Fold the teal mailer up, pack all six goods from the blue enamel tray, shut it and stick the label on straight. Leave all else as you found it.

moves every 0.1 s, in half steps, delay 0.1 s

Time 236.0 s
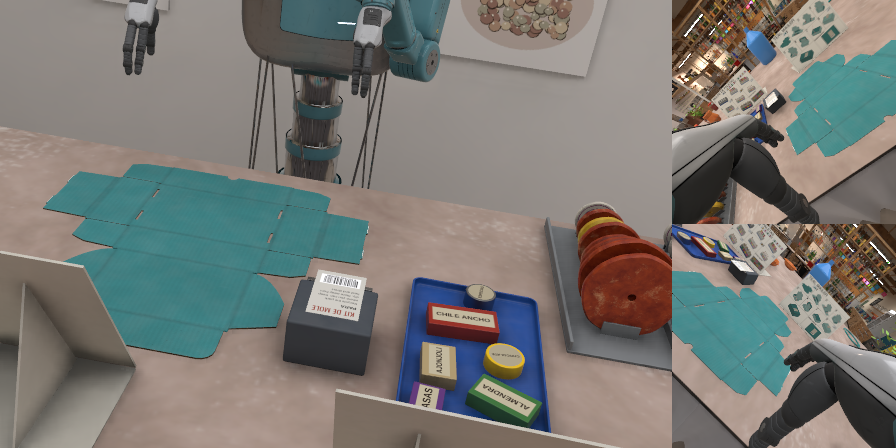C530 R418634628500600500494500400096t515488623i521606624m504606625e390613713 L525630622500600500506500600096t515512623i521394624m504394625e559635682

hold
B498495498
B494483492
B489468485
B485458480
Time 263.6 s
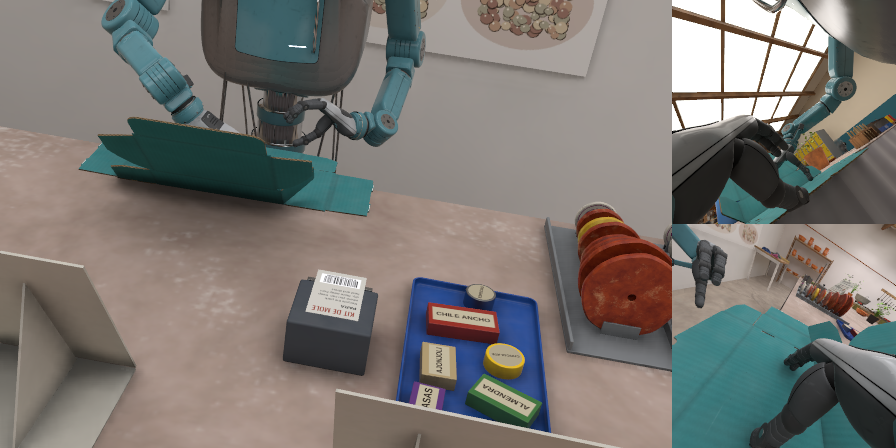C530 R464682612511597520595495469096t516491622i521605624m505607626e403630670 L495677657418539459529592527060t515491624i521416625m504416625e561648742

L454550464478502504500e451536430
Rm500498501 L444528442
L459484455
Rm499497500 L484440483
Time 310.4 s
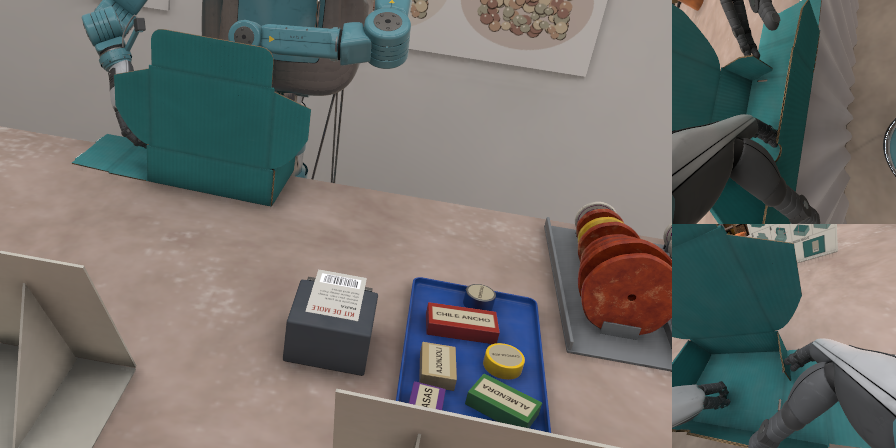C530 R425665628579561497466540415096t515488623i521608623m504606625e381645720 L472676633546588513560458568096t516512623i522393624m504394625e537614640

R459510534478520512500i500498500
R462510533476520510500i500497501
R468516526476516512500 Li508483491
R476524518475510514500
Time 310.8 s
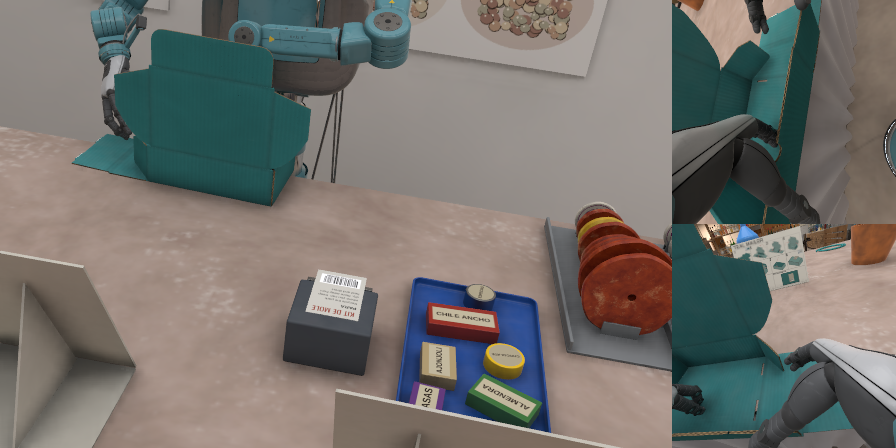C530 R417667634573565477452524415096t515487623i522607624m504606625e382645735 L472676633546588513560458568096t516512623i522393624m504394625e537614640

R483532510473504515500 Li508484491
R489534503472500517500
R493526475482500512500
R496516441 Li507485492
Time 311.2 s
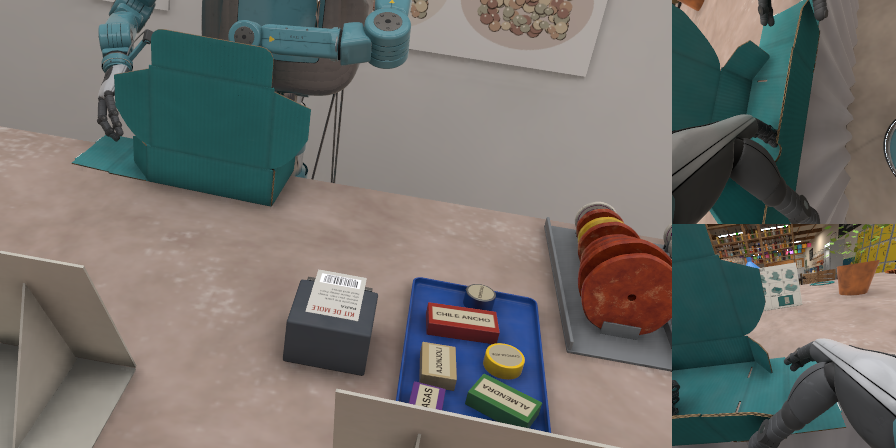C530 R414673635564567463449501414096t515487623i522606624m504606625e387645746 L472676633546588513560459568096t516512623i522392624m504394625e537614640

R506508433500494500500
R521506448500484500500
R533504464500474500500 Li507485492
R543502473500468500500t501502501
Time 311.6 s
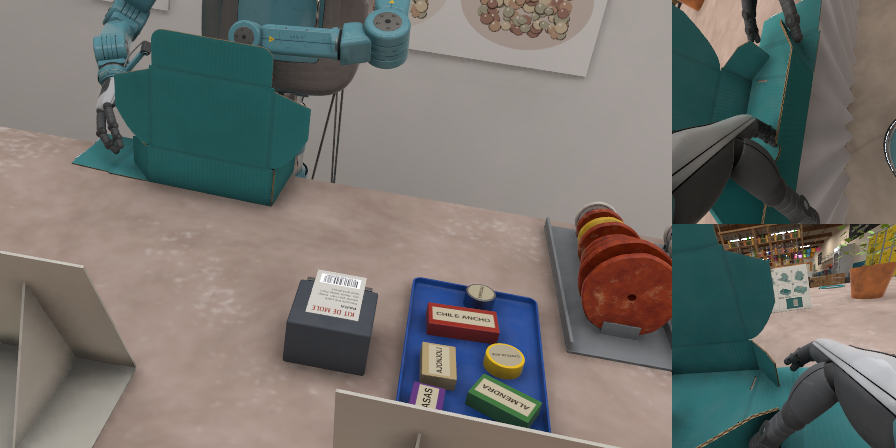C530 R417674624567567467456500410096t514487622i522606624m504606625e386647735 L472676633546588513560459568096t516512623i522393624m504394625e537614640

R548502478500466500500t502502501
R549504481501468498500 L502518501i507485493
R551502481501478498500t503502501
R552502484 Li507486493
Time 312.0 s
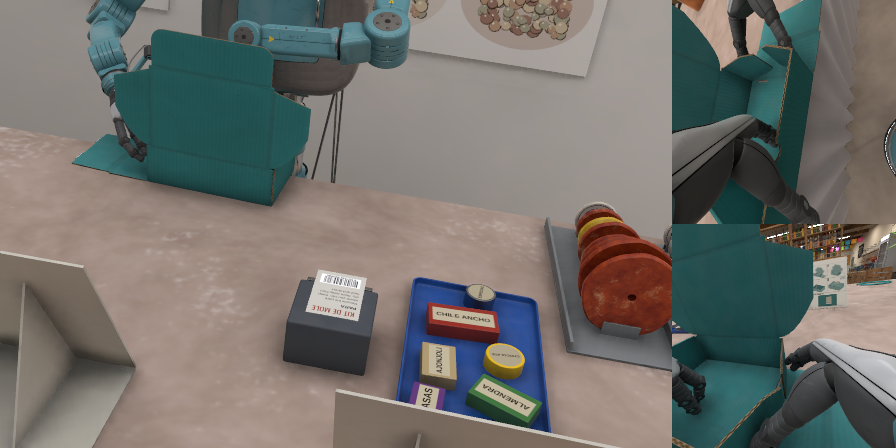C530 R427674620573567484478500402096t513488623i521606624m504606625e379643723 L472676633546588513560459568096t516512623i522393624m504394625e537614640

R556502487502498501500t504500500i500499500
R557502489
R554502486i501500500 Li506487493
R551502488 Li506488494
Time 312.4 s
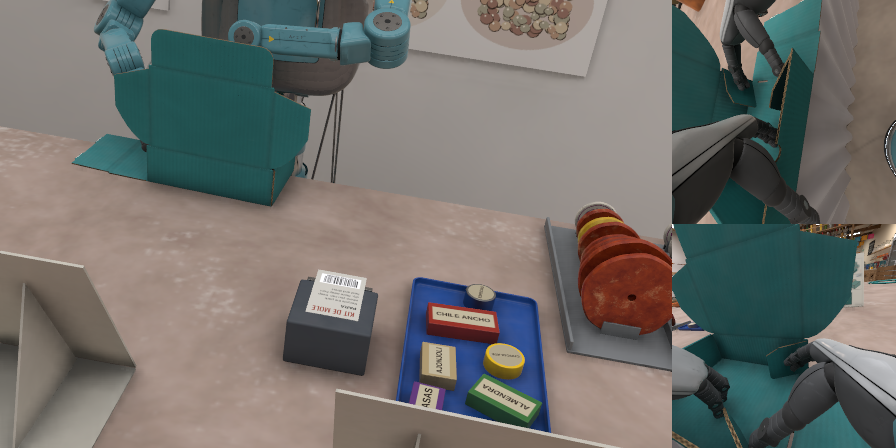C530 R439674618573567486481500402096t516490624i520604624m504606625e385647718 L472676633546588513560459568096t516512623i522393623m504394625e537614640

R534502491t501498500 Li506490496
Li505493498
R501502496t500498499 Li505496499
R497502497 Li505499500
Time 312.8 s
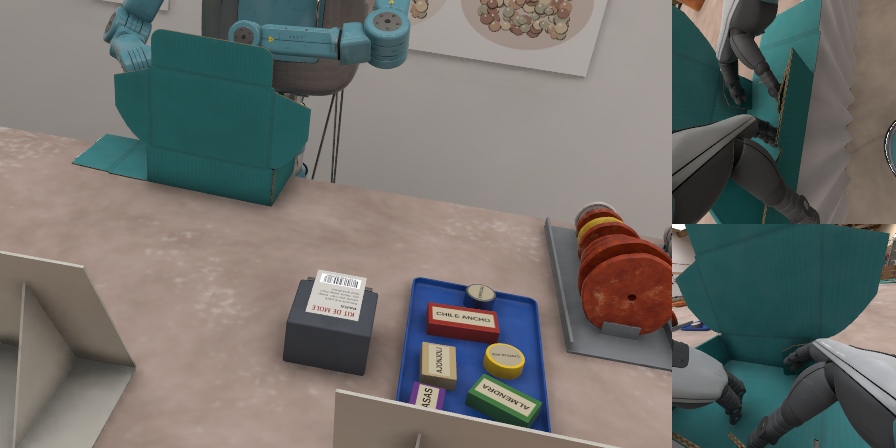C530 R445674617573567486481500402096t517489623i521605624m504606625e390650716 L472676632546588513560459568096t516512623i522393623m504394625e537614640

R474502503 Li504501501
R443502511t499499500 Li504503502
R421502515 Li504505502
R415502515t498504501i500496501m500498500 Li503506502
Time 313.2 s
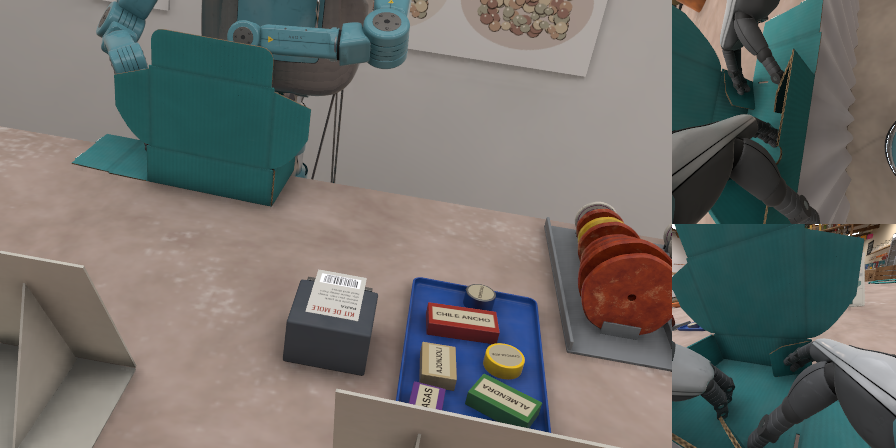C530 R437674618573567486480500402096t517488623i521605624m504606625e386648718 L471676632545588513560459568096t516512623i521396624m504394625e537614640

R419500521494498500500t499510501i500491501m500492500 Li503508502
R427498529485496502500t499510501m500488500 Li503509503
R441496533476494504500i500494500m500489500 Li503510503
R453496534468492503500t500504500i500495500m500495500e478478550 Li503510503
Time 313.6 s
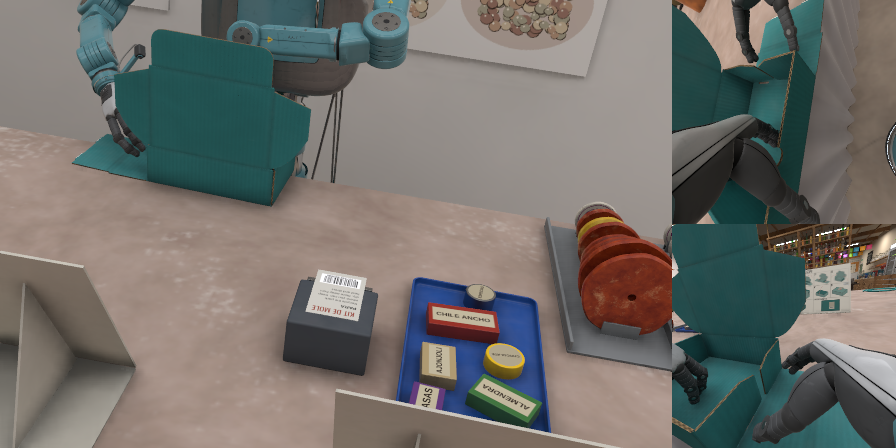C530 R420674624573566482483492402083t515498624i521596625m504596625e374640725 L471676632545588513560459569096t516512623i521398625m504394625e537614640

R461496535466492503500t500512501i500491501m500497500 Li503511502
R463496535465492505500t500501500i500498500m500499500
R464494538465492505500t500499500
R466494540463492504500 Li502508502
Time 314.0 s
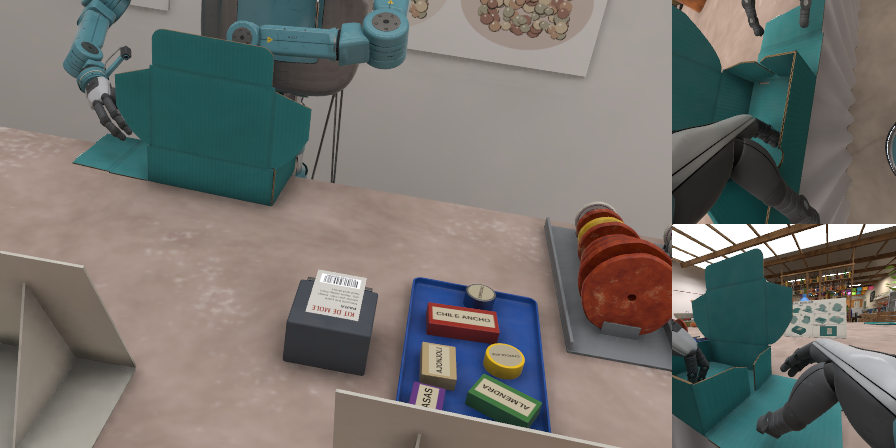C530 R410672632572562468489465407074t515503625i521591625m504592625e376640739 L471676632545588513560459568096t516512623i521401626m504394625e537614640

R466494540463492504500 Li502509502
R466494538465492505500
R478496525476494504500
R493500510489496501500
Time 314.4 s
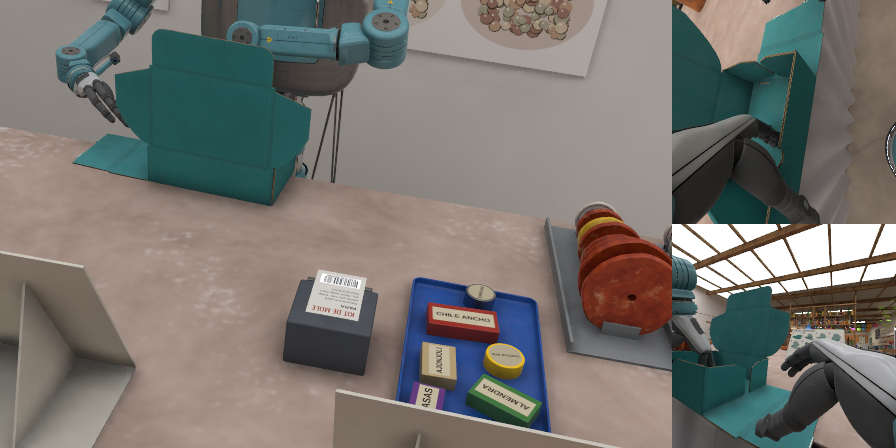C530 R403671639572556458494445417076t515502625i521592625m504592625e386645745 L471676632545588513560459568096t516512623i521401626m504394625e537614640

hold
hold
hold
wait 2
R502500501 Li502509502
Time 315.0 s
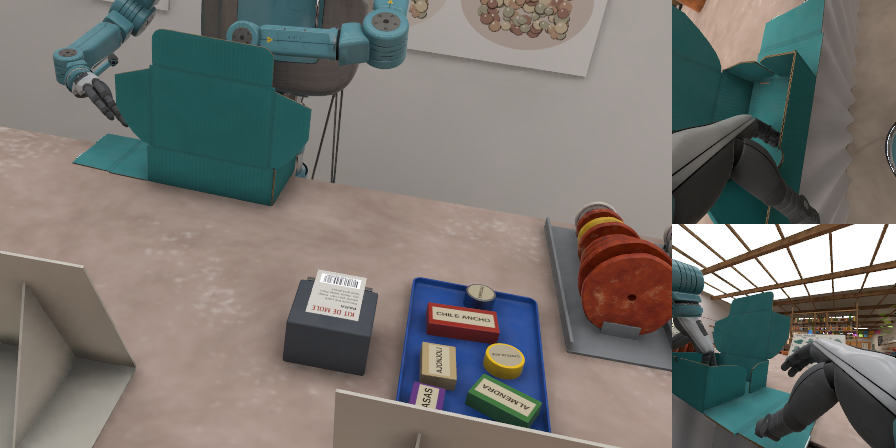C530 R403671639572554458495442418076t515502625i521592625m504592625e388646745 L471676632545588513560459568096t516512623i521401626m504394625e537614640

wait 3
Li501508501
hold
Li502507501
hold
Li502508502
hold
Li502509502
hold
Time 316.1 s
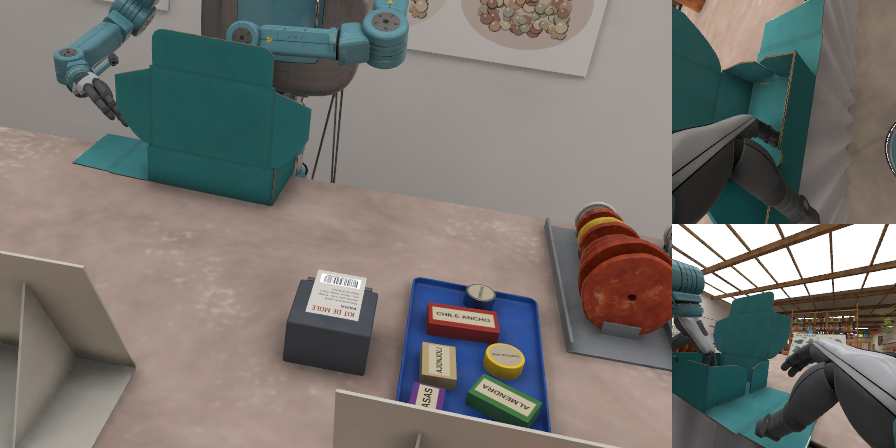C530 R403671640572555458496443418076t515502625i521592625m504592625e388646745 L471676632545588513561459568096t516512623i521401626m504394625e537614640

hold
hold
Li502508501
hold
hold
hold
Li502509502
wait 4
R480514519494500500500
R461530535487498501500 Li503509502
R466548526485498500500
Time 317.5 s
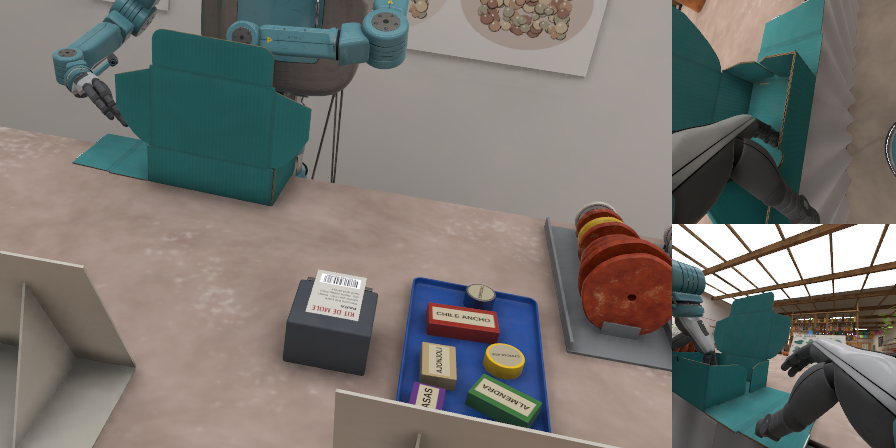C530 R402672641572554457496441419076t515502625i521592625m504592625e388646745 L471676632545588513561459568096t516512623i521401626m504394625e537614640

R482556503487496501500
R504544472489496501500
R514516450491498502500e504512449
R511464455496502499500e492498485
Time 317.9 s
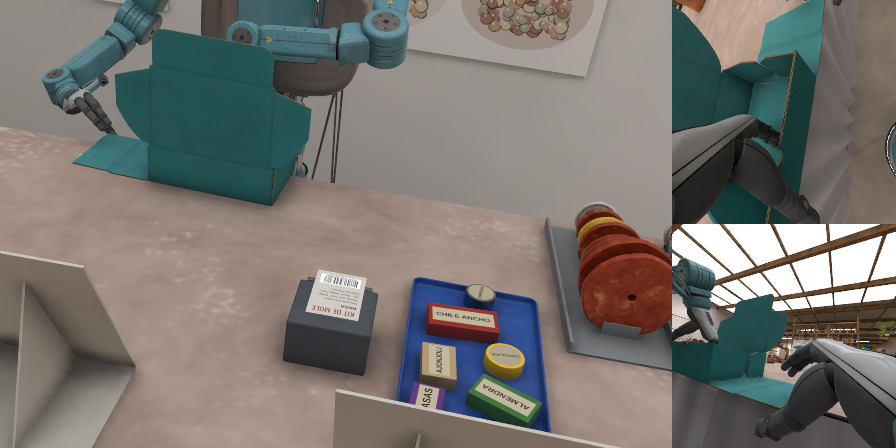C530 R398681642573549453497433426076t515501625i521592625m504592625e392650738 L471676632545588513560459568096t516512623i521402626m504394625e537614640

R501420473501506498500 Li502508501
R507400481503506497500 Li502507501
R522402479504506495500 Li502505501
R539410474507506491500t500502500
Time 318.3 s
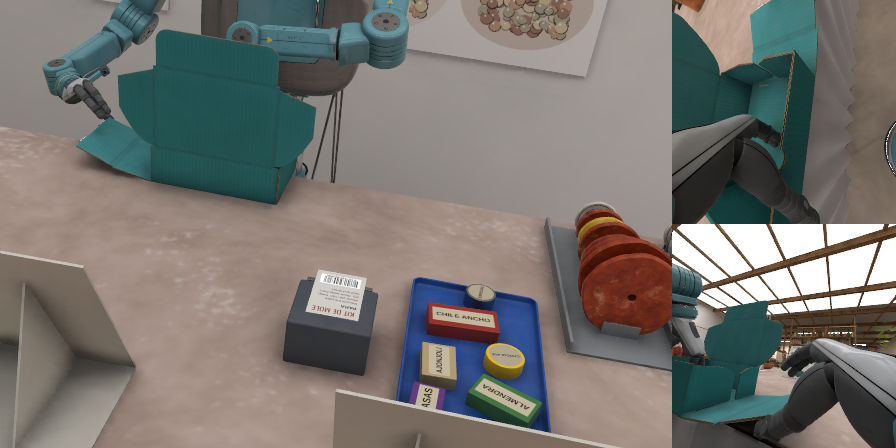C530 R399668635573548451495433426077t515500625i521592625m504592625e390649739 L471676632546588513560459568096t516512623i521405627m504394625e537614640

R552420471510504486500e469480508 Li502503501
R563434468516502482500
R571448464521502479500t501501500i500502500m500502500 Li502502500
R573466462525502478500t501500500 Li502501500
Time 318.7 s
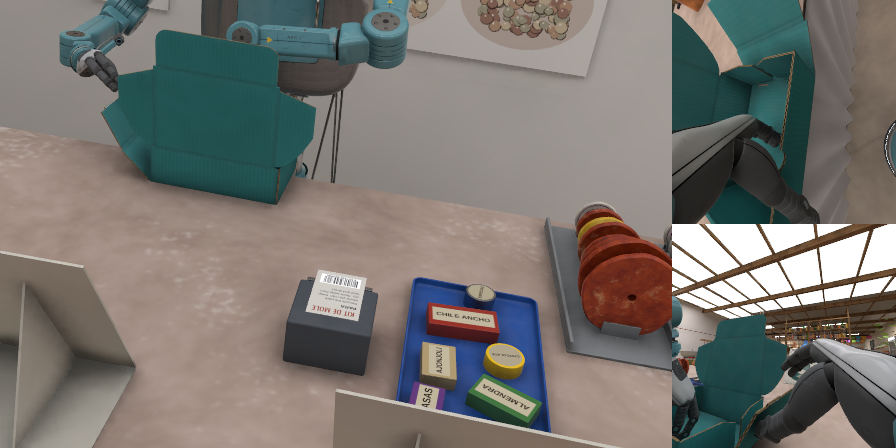C530 R412649628576545454486442420077t515500624i521592625m504592625e380642739 L471676632546588513560458568096t516512623i521405627m504394625e536614640

R568484465527502477500i500502500
R543502475529504477500 Li502500500
R515516483531506480500
R501524488531508480500
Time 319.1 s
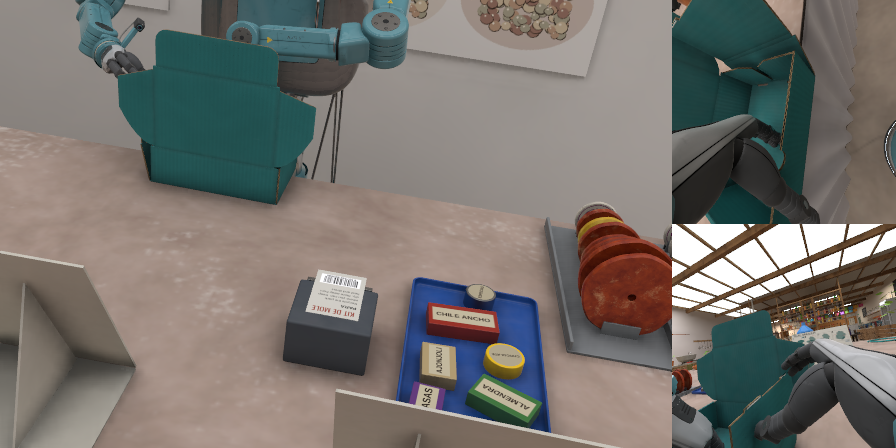C530 R424646623582542460477460411080t515499624i521594625m504594625e369635732 L471676632546588513560458568096t516512623i521405627m504394625e536614640

R499526487531508480500 Li501500500
R497526487533506480500
R495528488533506480500
R496528491532508482500
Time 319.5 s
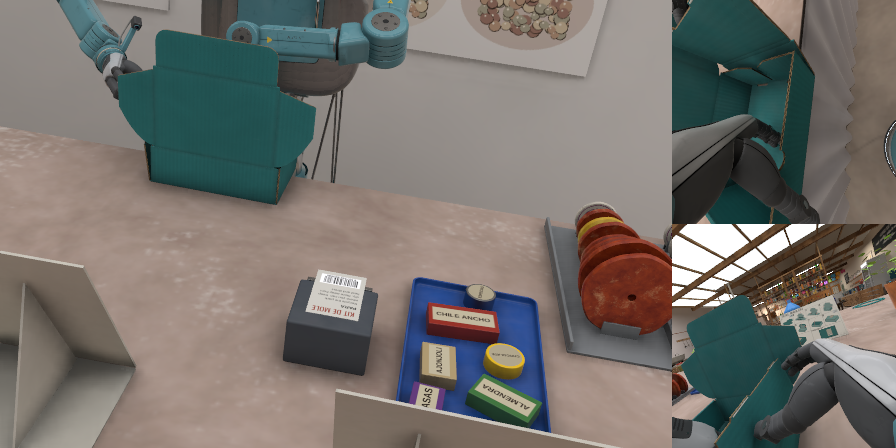C530 R424651620586538465469485406080t515499624i521594625m504594625e358619721 L471676632546588513560458568096t516512623i521405626m504394625e536614640

R498528491532508482500
R497528489532508482500
R499530487532506482500
R499530481532504482500 Lm501500500
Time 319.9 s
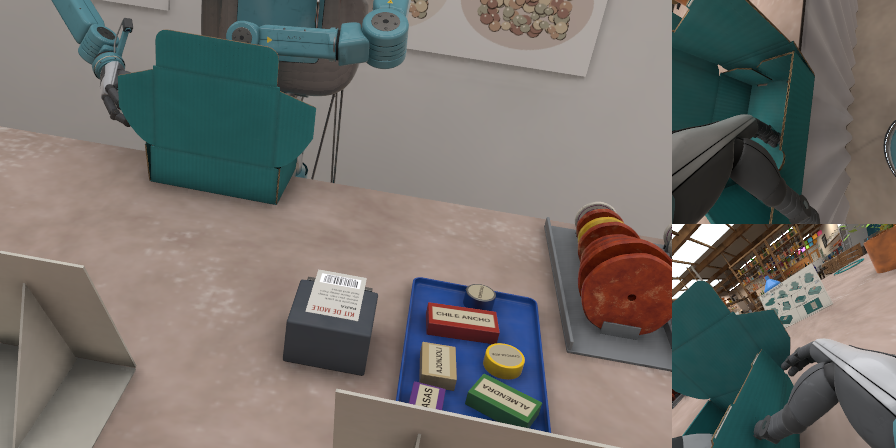C530 R423656618589533469463512408080t515499624i521594625m504594625e355611712 L471676632546588513560458568096t516512623i521405626m504393625e536614640

R498532470531502480500
R496536447525496476500
R494540432524490475500t500502500i500499500
R497532443518482482500i500498500m500499500e545552452
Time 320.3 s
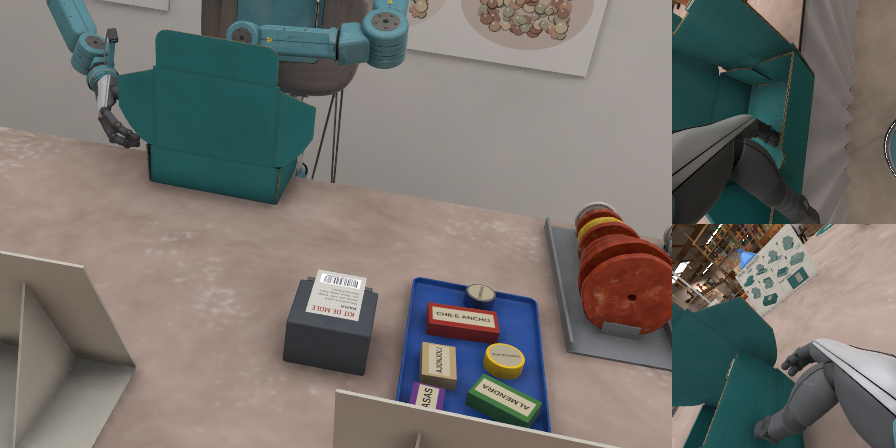C530 R423662612594524475467538413080t515499624i521594625m504594625e358613704 L471676632546588513560458568096t516512623i521404626m504393625e536614640

R505516462509474490500
R510508478505468497500t500502500
R513502483501464498500
R513502485501464498500
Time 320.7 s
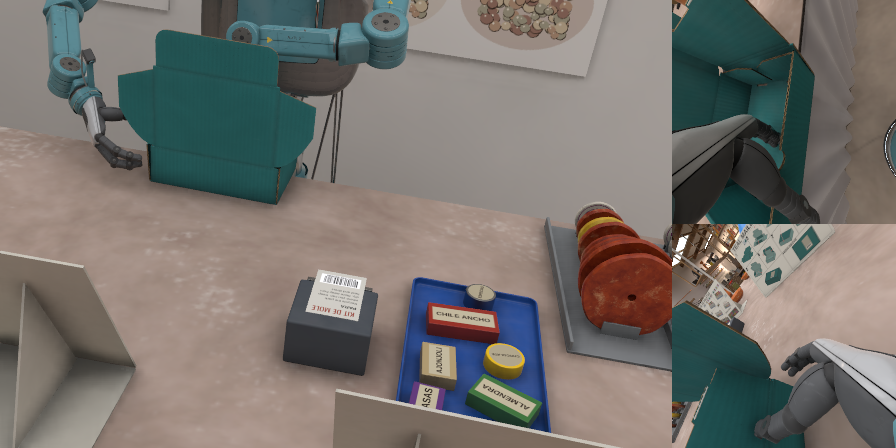C530 R424666604598517495487548413077t515501624i521592625m504593625e367621693 L471676632546588513560458568096t516512623i521405626m504394625e536614640

R515502485505466497500t500505500i500496500m500497500
R513498491516474501500i500495500m500495500
R511494497528486504500m500495500
R509492498534496505500t501510500i500494500
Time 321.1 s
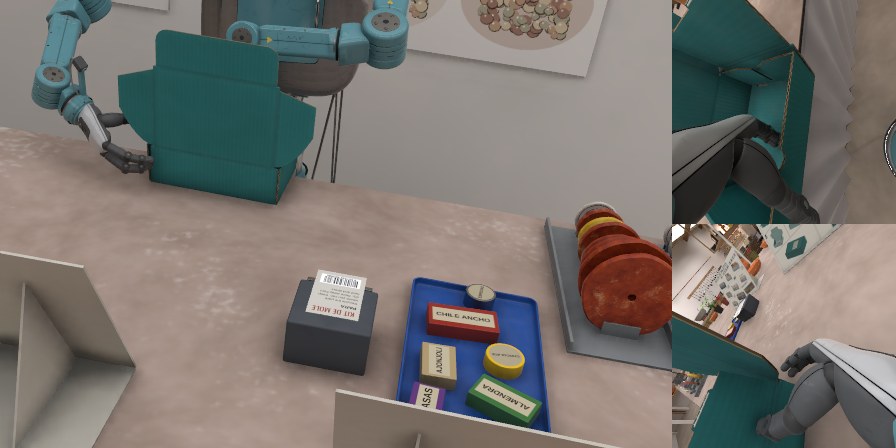C530 R427666602597514520510552415071t514504624i521589625m504591625e376621681 L471676632546588513560458568096t516512623i521405626m504394625e536614640

R509490496534502505500t501513500i500492500m500497500 Lm501500501
R510488494531512507500t501508500i500496500m500498500
R512486495525520507500t501498500i500503500m500499500
R515490500512528508500t501491500i500507500m499500500e459474528
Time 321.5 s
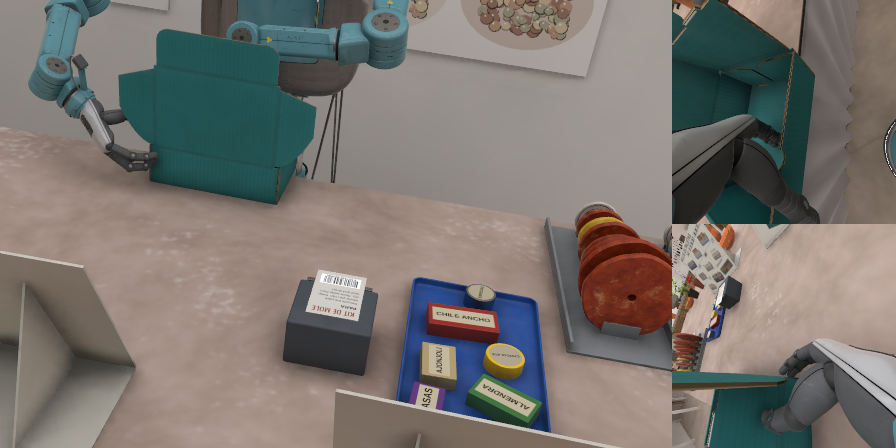C530 R428664602597513521506572430057t514513624i521582625m504589625e376616677 L471676632546588513560458568096t516512623i521405627m504394625e536614640

R515496504500534506500t502491500i500506500e454476539
R516500509494536507500t502493500
R516502509494536507500t502495500
R518506509491532510500m500499500 Lm501498500
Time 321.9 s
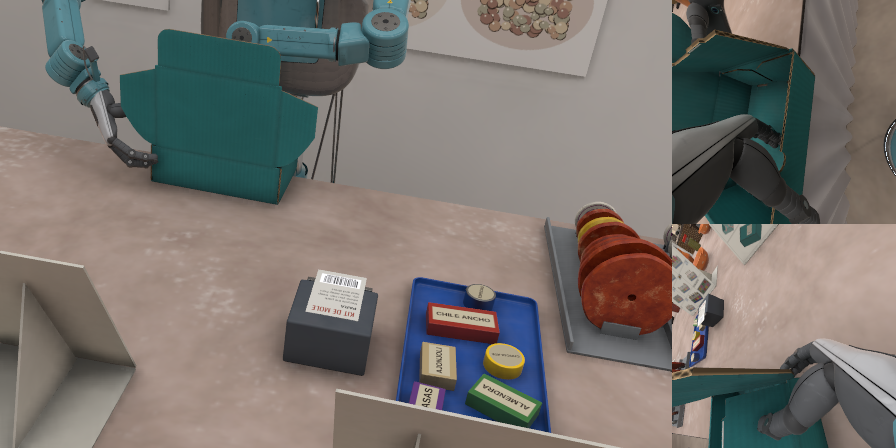C530 R431663601598518499486574434070t515505624i521589625m504590625e367611684 L471676632546588513560458568096t516512623i521406627m504395626e536614640

R521510508488528513500i500501500 Lm501497500
R534506512487516509500t500498500i500502500m500501500e504426457
R524508509489508509500i500502500m500502500e519412441 Li501498500
R507516506489508516500t499499501e530420440
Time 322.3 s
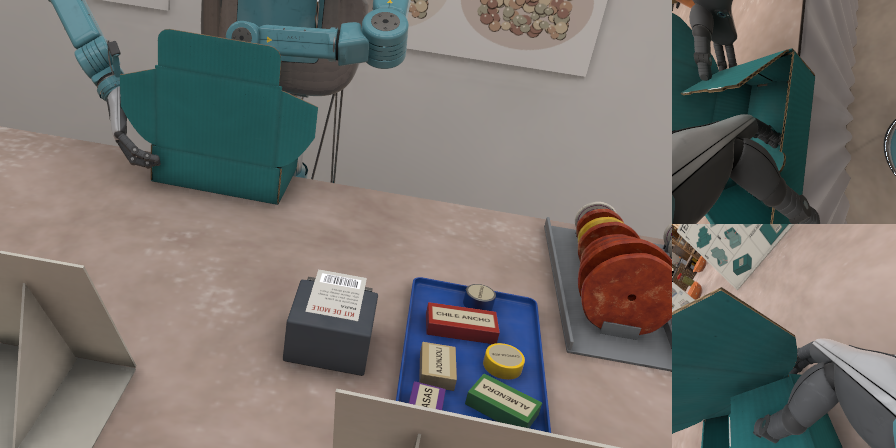C530 R435664602595523479469567432075t517501624i521590625m504592625e364600682 L471676632546588513560458568096t516512623i521406627m504395626e536614640

R496518505488508520500t498500501 Lm501496499
R500518508485504523500t496502500m499498500e532456461 Li502496499
R504520509482498526500t496506500i500497500e527476470
R504516507488498520500t497514500i499491500m500496500e518492482 Li502496499
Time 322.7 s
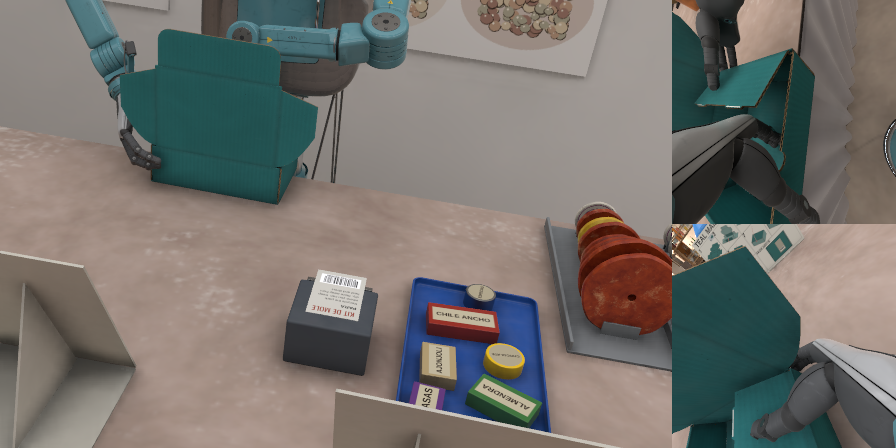C530 R435666603590532472458555428078t519499625i521591625m504592625e370587672 L471676632546588513560458568096t516512623i521406627m504394625e536614640

Rt497522500i499487500m500494500 Lm501496500
Rt497516500i500492500m500495500
Ri500495500m499492500
Rt498505499i500496500m499491500
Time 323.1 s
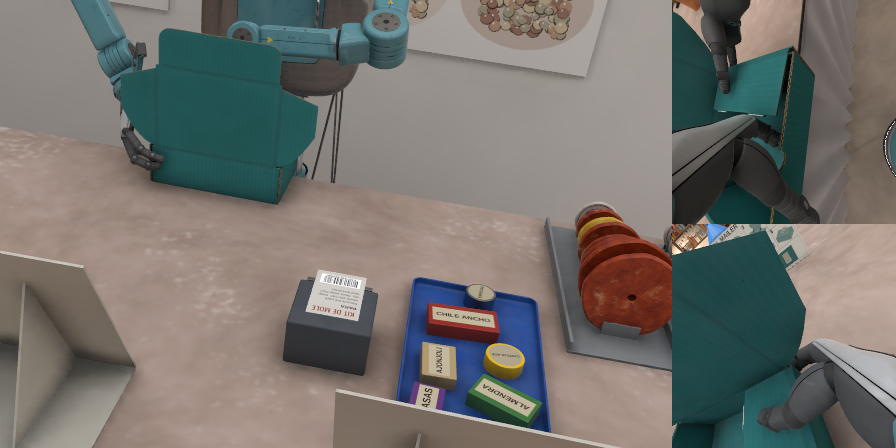C530 R436668604588538471454548425057t518513625i521580625m505590625e372586670 L471676632546588513560458568096t516512623i521405626m504394625e537614640

Rt498502500i500498500m499492500
R501506502t498500500m499494500 Li501496499
Rt498499500i500501500
Rt498499500i500502500m500496500
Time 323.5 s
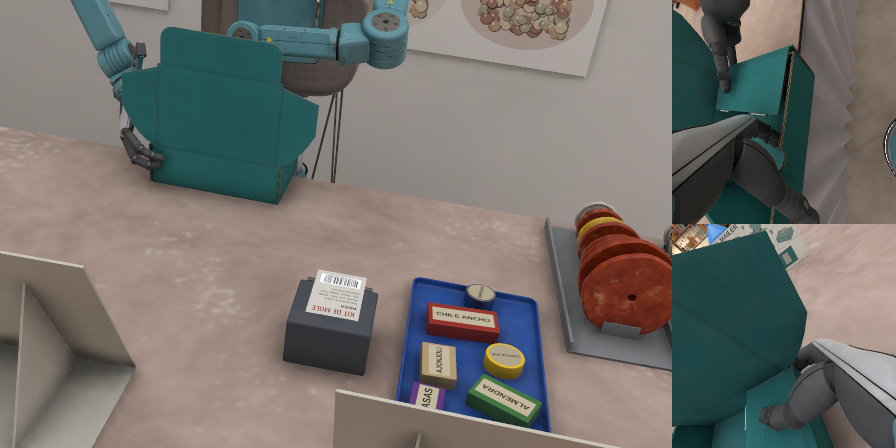C530 R436668603588538470454547425055t517513625i521578625m504587626e372586670 L471676632546588513560458568096t516512623i521405626m504394625e536614640

Rt498499500 Li501497500
Rt498499500i500502500
Rt498498500
Li501498499m501495499
Li501497499
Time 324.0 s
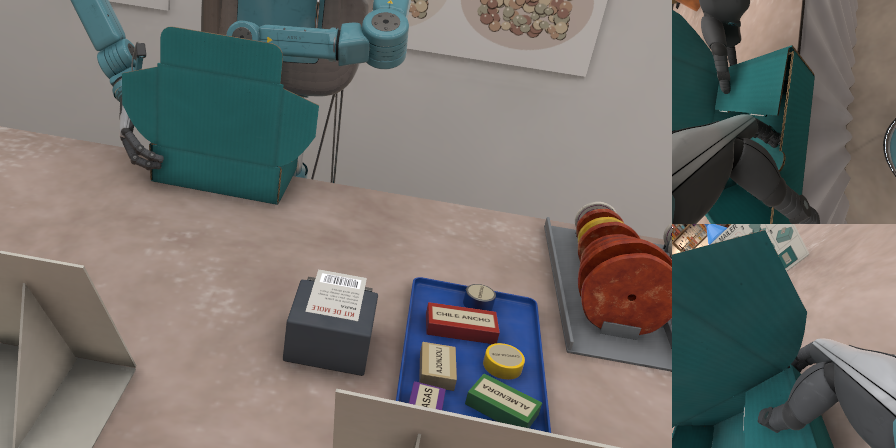C530 R436668603588538470454548425058t517511625i521581625m505587626e372586670 L471676632546588513560458568096t516512623i521405627m504394625e536614640

hold
Rm499497499
hold
hold
Ri500501500 Li502498500
Li502499500
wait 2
Lm501494500
Li501500500
Re494510507
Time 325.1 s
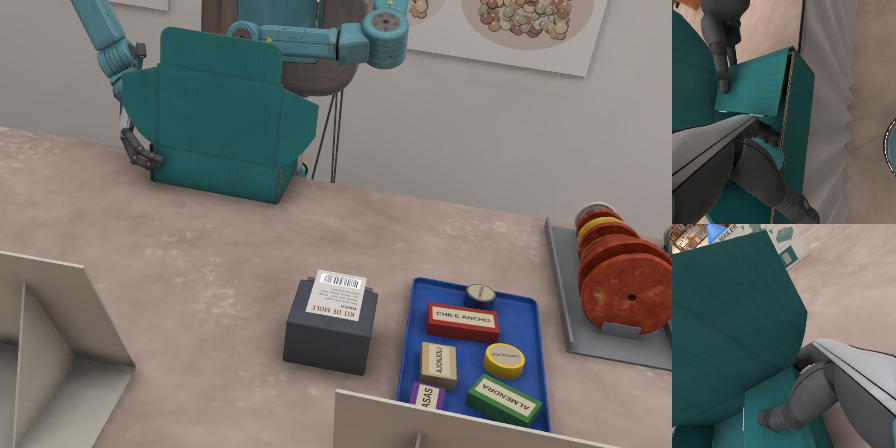C530 R436668603588538470454548425059t517511625i521582625m504587625e372586670 L471676632546588513560458568096t516512623i521405626m504394625e536614640

Re485522517 Li501500501
Re478528525 Li501501501
Re481530524
Re483530524 Li501500500m501493499
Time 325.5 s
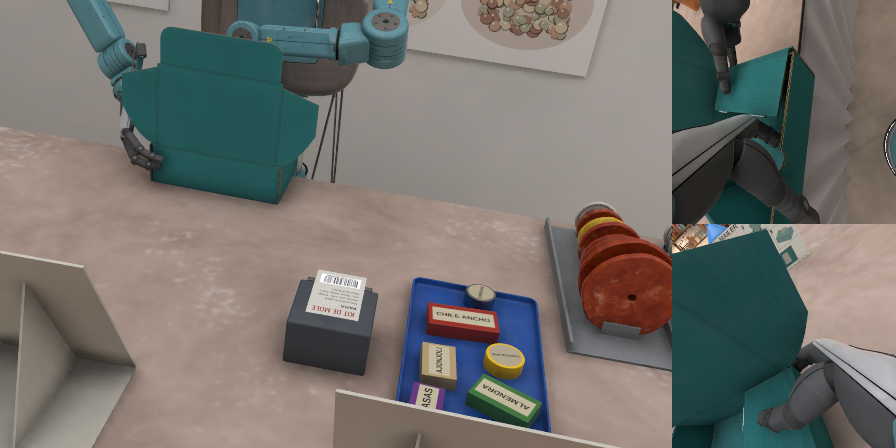C530 R436668603588538470454548425059t517510625i521582625m504588625e369590673 L471676632546588513560458568096t516512623i521406627m504394626e536614640

Re485528523 Li501499500
hold
Li502498499
Li502497499
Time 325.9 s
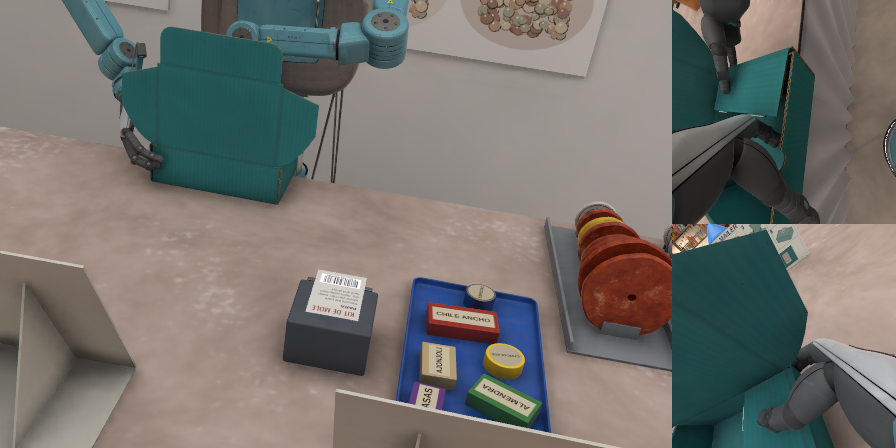C530 R436668603588538470454547425059t517510625i521582625m504588625e367594676 L471676632546588513560458568096t516512623i521406627m504394626e536614640

hold
Li501497499
Lm501493499
hold
Li501498500m501492499
hold
Li501499500
hold
Li501500500
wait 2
Li501501501
hold
Li501501501
Li501501500
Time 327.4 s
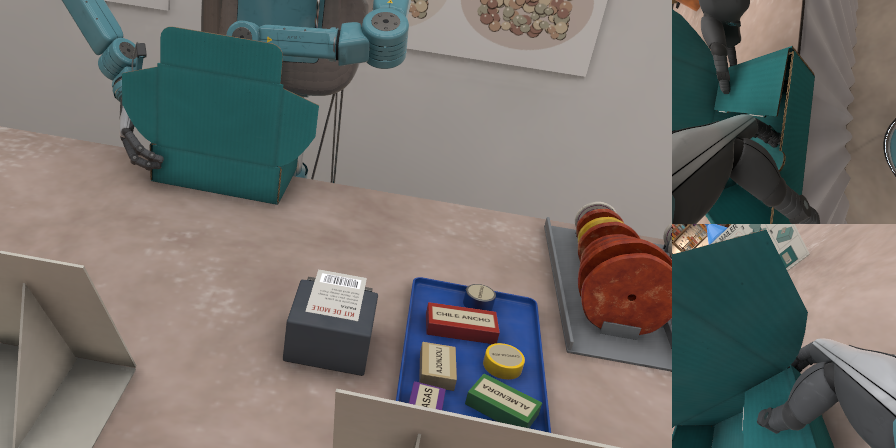C530 R436668603588538470454547425059t517510625i521582625m504588625e367594676 L471676632546588513560458568096t516512623i521405627m504394625e536614640

Li501500500
hold
Li501499500
hold
Li501498500m501491499
Li501498499
Li501497499
hold
Li502497499
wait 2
Li501498500
hold
Li501499500
hold
Li501500500
Li500500501m501491498
hold
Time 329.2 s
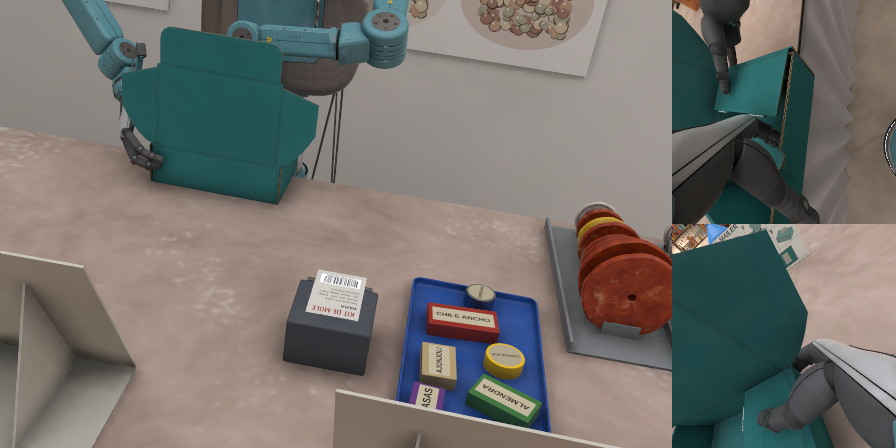C530 R436668603588538470454547425059t517510625i521582625m504588625e367594676 L471676632546588513560458568096t516512623i521405626m504394625e536614640

hold
R499506502 Lm502492498
R500506500t498497499i500502500m500498500 L508510502t500492501i500501500m501499499
R499506498t498494499i500507500m500502500 L507480504t500487501i500503499m500508500
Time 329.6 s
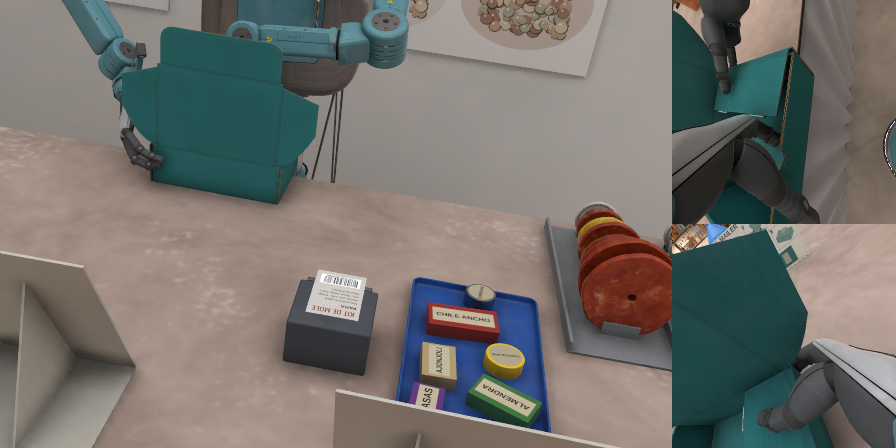C530 R436668603588538471454548425059t517510625i521582625m504588625e367594676 L471676632546588513560458568096t516512623i521405627m504393625e536614640

R499506498t498491500i500510500m500506500 L506446508507504496500t499485501i500506499m500513501
Ri500509500 L499428510506516502500t499494500i501504498m500514500
Rt497494500 L494436515506528508500t500496500i501499499m500511500
L488446511507534510500t500498500i500500499m500505500
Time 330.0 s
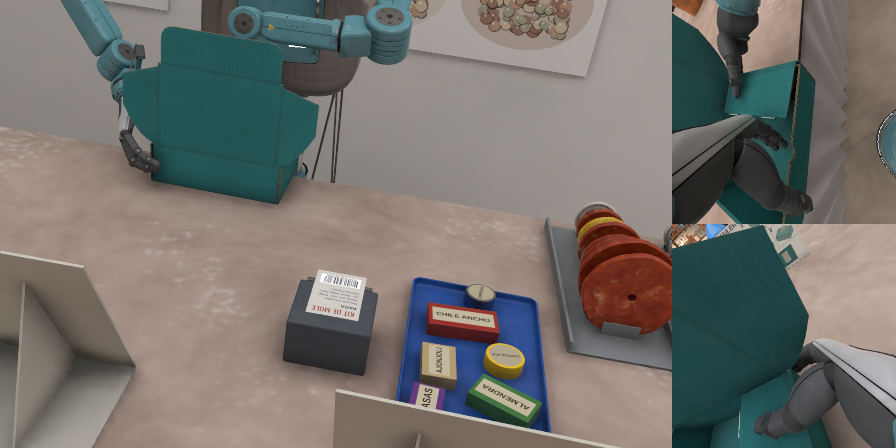C530 R435668603588538471454548425075t517502625i521591626m504592625e367594676 L472667634547587513563456564075t515498624i521411626m504404625e538610638

Rt497498499 L482450503507534510500t500496500i500501500m500500501
Rt496499499 L475460493507532512500t500499500i500501500m500501500
L467470484507532512500
Rt496500500 L462482479505532512500
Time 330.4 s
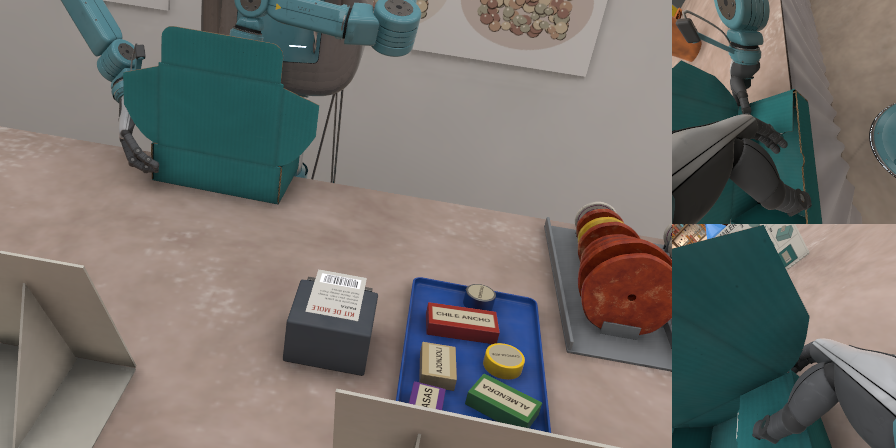C530 R435668603588538471454548425079t516499624i521593626m504593625e367594676 L467656634541591506582460541070t515495624i521411625m504409625e540605636

L461490476505534512500
R500502500 L460494478507534512500
Rt496501500 L457496482507532512500
L453498489505532512500
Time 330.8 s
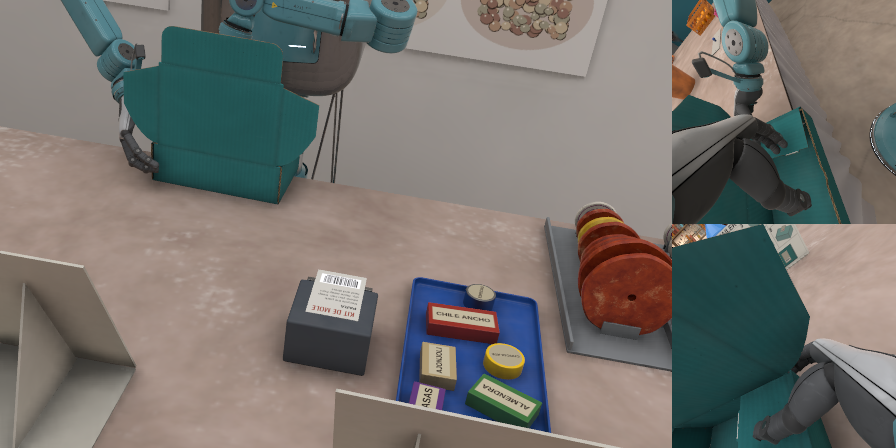C530 R435669603588538471454548425079t516499624i521593626m504593625e367594676 L459653630535594501592466520070t515495624i521411625m504410625e537604636

Rt497502500 L453500497505534512500
Rt497502500 L453502505505534512500
L454510510505530512500e467504507
Rt497502500 L454536508504522509500
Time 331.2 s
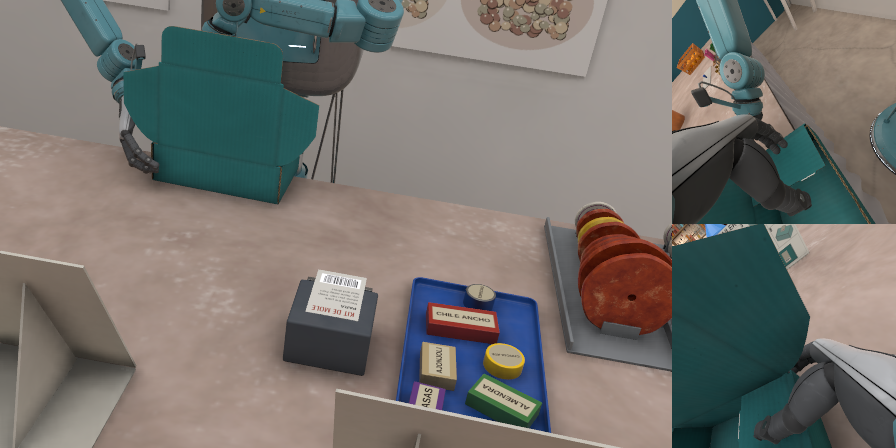C530 R435669603588538471454548425079t515499624i521593626m504593625e367594676 L449653628526596497596473495070t515495624i521411625m504410625e530605638

L462560504502512507500t500497500i500503500m500503500e467520515
L479560500503504513500t500495500i500505500m500505500e497528512
L496548499502500521500t500495500i500505500m500505500
L504538499502500523500t500495500i500505500m500505500
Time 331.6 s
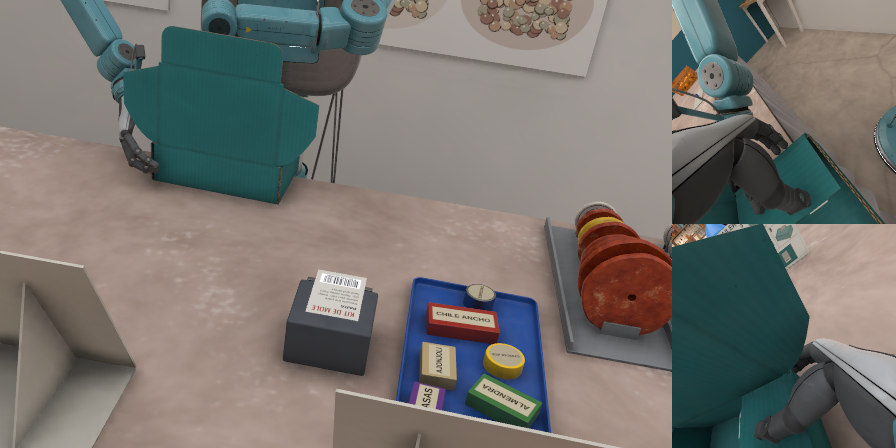C530 R435669603588538471454548425078t514500624i521593626m504593625e367594676 L441664629517599498597483484063t515492624i521414625m504414625e526611641

Rt501501500 L504532499503500519500t500495500i500505500m500505500
Rt502500500 L501526498503500518500t500495500i500501500m500500501
Rt503499500 L498524499502500515500t500495500i500499500m500499500
L496522501502500509500t500495500
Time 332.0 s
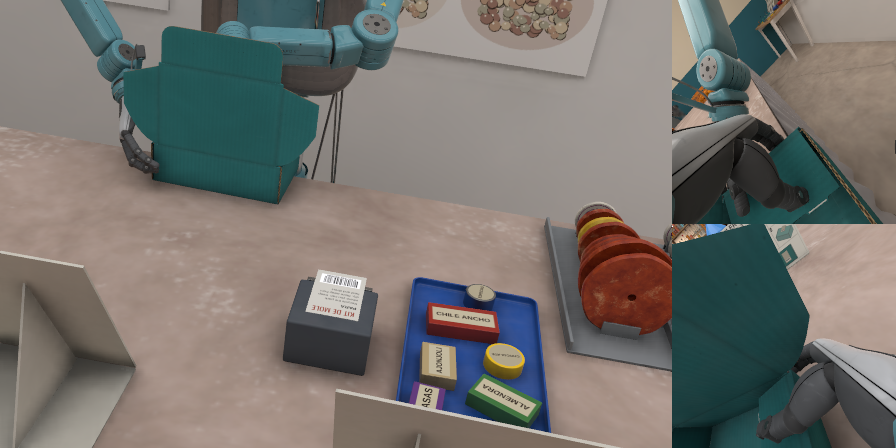C530 R435669603588538471454548425077t513501624i521593626m504593625e367594676 L441670629504600499599496484057t515490624i521418625m504417625e531616642

L493520502t500499500i500501500m500501500
L493518502t500495500i500506500m500503500
L493516502t500494500m500504500
L494516500t500494500i500505500
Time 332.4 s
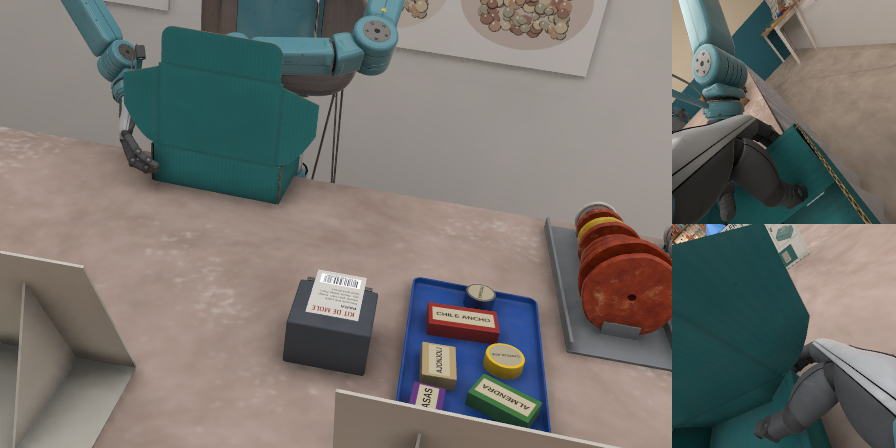C530 R435669603588538471454548425078t515500624i521593626m504593625e367594676 L439674630500600500599500484053t516486624i521419625m504417625e531619644

L494514500t500494500i500504500m500504500
L493512502t500495500i500504500m500504500
L493512502t500495499i500504499m500504499
L493510502t500495499i500503499m500504499
